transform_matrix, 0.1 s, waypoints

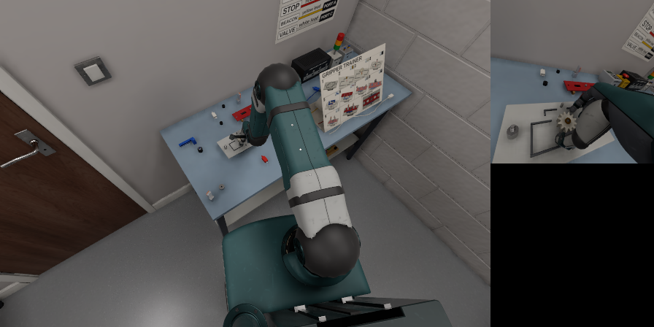R 639 81 68, 12 28 -95, 96 -28 4, 32, tips 15 13 124, 15 77 126, 6 43 74. Base. Camera 5 163 957, 48 -8 -87, -15 -99 0
matrix: 0.250 0.961 0.121 0.639 0.919 -0.275 0.283 0.081 0.306 0.040 -0.951 0.068; gripper: 0.032; thumb: 0.015 0.013 0.124; index: 0.015 0.077 0.126; middle: 0.006 0.043 0.074
base: 0.000 0.000 0.000

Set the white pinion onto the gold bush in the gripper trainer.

matrix: 0.249 0.960 0.126 0.641 0.917 -0.276 0.289 0.082 0.313 0.044 -0.949 0.081; gripper: 0.022; thumb: 0.015 0.022 0.123; index: 0.016 0.068 0.124; middle: 0.006 0.043 0.072
